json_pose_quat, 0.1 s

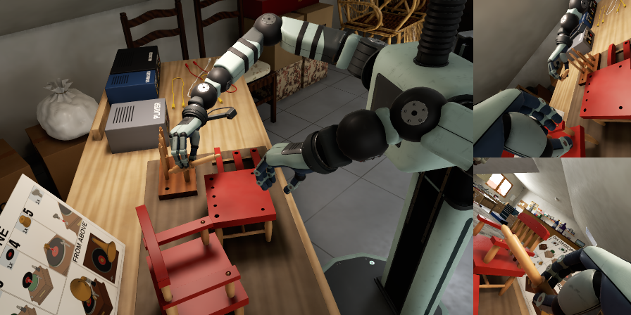R 604 -30 202, 13 60 -79, 57 61 56, 14, tips 12 25 104, 20 52 105, 6 52 105, -8 36 47. L 442 187 285, 15 -14 -98, -70 68 -21, 20, tips 13 -23 105, 18 -56 106, 4 -56 105, -10 -56 102. Base. Camera 585 665 714, -11 -80 -59, -98 18 -6
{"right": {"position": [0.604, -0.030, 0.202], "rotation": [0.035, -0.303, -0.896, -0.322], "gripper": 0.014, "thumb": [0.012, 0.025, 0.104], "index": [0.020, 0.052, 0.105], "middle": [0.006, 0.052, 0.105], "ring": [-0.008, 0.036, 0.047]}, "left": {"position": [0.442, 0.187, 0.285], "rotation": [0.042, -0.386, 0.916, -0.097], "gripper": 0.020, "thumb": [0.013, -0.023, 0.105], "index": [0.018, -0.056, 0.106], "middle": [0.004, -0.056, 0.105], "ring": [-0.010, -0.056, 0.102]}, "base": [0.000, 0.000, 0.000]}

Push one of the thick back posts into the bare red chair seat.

{"right": {"position": [0.599, -0.021, 0.206], "rotation": [0.057, -0.364, -0.856, -0.363], "gripper": 0.000, "thumb": [0.013, 0.038, 0.100], "index": [0.019, 0.047, 0.103], "middle": [0.005, 0.046, 0.102]}, "left": {"position": [0.442, 0.188, 0.285], "middle": [0.003, -0.056, 0.105], "ring": [-0.010, -0.057, 0.102]}}
